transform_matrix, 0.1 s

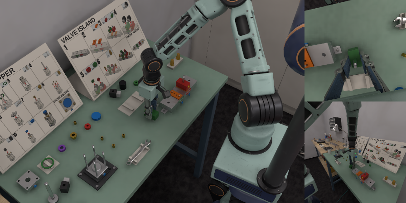R 428 -37 30, 0 0 -100, 7 100 0, 29. Base. Camera 8 765 1115, 31 -59 -75, -89 -46 0
matrix: -0.997 0.072 -0.001 0.428 0.072 0.997 0.000 -0.037 0.001 0.000 -1.000 0.030; gripper: 0.029
base: 0.000 0.000 0.000

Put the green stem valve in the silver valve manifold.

matrix: -0.997 0.072 0.001 0.428 0.072 0.997 0.000 -0.037 -0.001 0.000 -1.000 0.033; gripper: 0.020
